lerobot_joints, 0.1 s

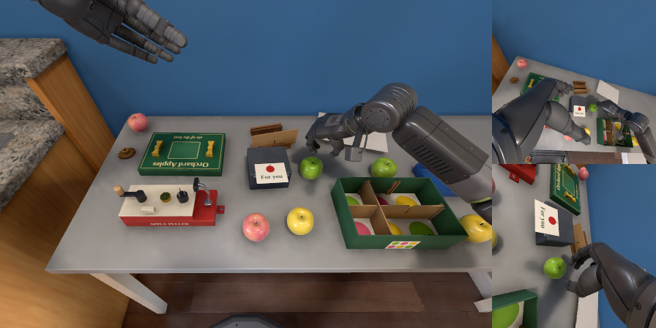R joints 59 47 -50 103 61 -73 -16, 535 -214 130, 20 -24 -95, 58 81 -8, 30, tips 15 24 124, 24 70 126, 7 69 125, -10 40 66, -21 39 60. L joints 91 42 -39 113 85 -95 111, 434 96 450, 3 -81 -59, -89 -28 35, 96, tips 15 12 123, 21 -106 124, 4 -106 125, -13 -107 122, -28 -104 102. Torso joints 284. Base. Head 0 46. Camera 96 -1 572, 66 0 -75, 0 -100 0
{"right_j1.pos": 59.4, "right_j2.pos": 46.8, "right_j3.pos": -50.4, "right_j4.pos": 102.7, "right_j5.pos": 61.3, "right_j6.pos": -72.7, "right_j7.pos": -15.7, "right_grip.pos": 31, "right_thumb_x.pos": 14.8, "right_thumb_y.pos": 24.4, "right_thumb_z.pos": 124.4, "right_index_x.pos": 24.1, "right_index_y.pos": 69.5, "right_index_z.pos": 125.6, "right_middle_x.pos": 6.5, "right_middle_y.pos": 69.3, "right_middle_z.pos": 125.4, "right_ring_x.pos": -9.7, "right_ring_y.pos": 39.9, "right_ring_z.pos": 66.0, "right_little_x.pos": -21.1, "right_little_y.pos": 39.0, "right_little_z.pos": 59.7, "left_j1.pos": 91.0, "left_j2.pos": 42.1, "left_j3.pos": -39.0, "left_j4.pos": 113.4, "left_j5.pos": 85.2, "left_j6.pos": -95.2, "left_j7.pos": 111.3, "left_grip.pos": 100, "left_thumb_x.pos": 15.0, "left_thumb_y.pos": 12.0, "left_thumb_z.pos": 123.1, "left_index_x.pos": 21.1, "left_index_y.pos": -105.6, "left_index_z.pos": 124.2, "left_middle_x.pos": 4.0, "left_middle_y.pos": -106.2, "left_middle_z.pos": 125.3, "left_ring_x.pos": -12.6, "left_ring_y.pos": -106.9, "left_ring_z.pos": 121.5, "left_little_x.pos": -28.1, "left_little_y.pos": -104.4, "left_little_z.pos": 102.2, "t1.pos": 283.9, "forward.pos": 0.0, "left.pos": 0.0, "turn_left.pos": 0.0, "pan.pos": -0.1, "tilt.pos": 45.7}

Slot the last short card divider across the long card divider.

{"right_j1.pos": 63.5, "right_j2.pos": 36.0, "right_j3.pos": -55.3, "right_j4.pos": 99.3, "right_j5.pos": 42.7, "right_j6.pos": -77.4, "right_j7.pos": -0.7, "right_grip.pos": 31, "right_thumb_x.pos": 15.0, "right_thumb_y.pos": 23.8, "right_thumb_z.pos": 124.4, "right_index_x.pos": 24.0, "right_index_y.pos": 69.6, "right_index_z.pos": 125.6, "right_middle_x.pos": 6.5, "right_middle_y.pos": 69.4, "right_middle_z.pos": 125.4, "right_ring_x.pos": -9.8, "right_ring_y.pos": 39.9, "right_ring_z.pos": 65.9, "right_little_x.pos": -20.9, "right_little_y.pos": 38.9, "right_little_z.pos": 59.7, "left_j1.pos": 91.0, "left_j2.pos": 42.1, "left_j3.pos": -39.0, "left_j4.pos": 113.5, "left_j5.pos": 85.3, "left_j6.pos": -95.2, "left_j7.pos": 111.4, "left_grip.pos": 100, "left_thumb_x.pos": 15.0, "left_thumb_y.pos": 12.0, "left_thumb_z.pos": 123.1, "left_index_x.pos": 21.1, "left_index_y.pos": -105.6, "left_index_z.pos": 124.2, "left_middle_x.pos": 4.0, "left_middle_y.pos": -106.2, "left_middle_z.pos": 125.3, "left_ring_x.pos": -12.6, "left_ring_y.pos": -106.9, "left_ring_z.pos": 121.5, "left_little_x.pos": -28.1, "left_little_y.pos": -104.4, "left_little_z.pos": 102.2, "t1.pos": 283.9, "forward.pos": 0.1, "left.pos": -0.2, "turn_left.pos": 0.0, "pan.pos": -0.1, "tilt.pos": 45.8}
